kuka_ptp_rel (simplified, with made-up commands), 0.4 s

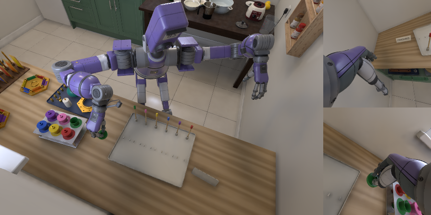R joints 141 75 -91 126 64 -94 82, 495 -326 154, 0 0 -100, 83 -56 0, 6, tips 16 35 124, 24 56 125, 6 56 126, -10 43 56. L joints 141 91 -59 107 93 -98 16, 413 440 300, 0 0 -100, -100 0 0, 96, tips 15 12 123, 21 -106 124, 4 -106 125, -13 -107 122. Torso joints 265. Base. Camera 904 -128 944, -55 13 -83, 15 99 5

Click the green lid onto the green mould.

R: PTP_REL {A1 -1.00, A2 16.37, A3 3.30, A4 0.14, A5 1.05, A6 5.34, A7 -15.43}
R: GRIP(0.0)
